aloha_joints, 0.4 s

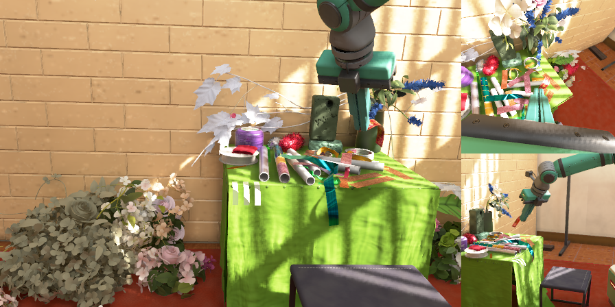R joints -37 -2 46 73 -35 -50 -114, 525 -220 119, 33 -52 -79, -84 -54 0, 1. Camera -87 336 257, 89 -38 -26, -39 -92 3
[-0.639, -0.041, 0.799, 1.279, -0.607, -0.873, -1.986, 0.01]

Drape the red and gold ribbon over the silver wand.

[-0.664, -0.080, 0.752, 1.349, -0.585, -0.946, -1.948, 0.00]
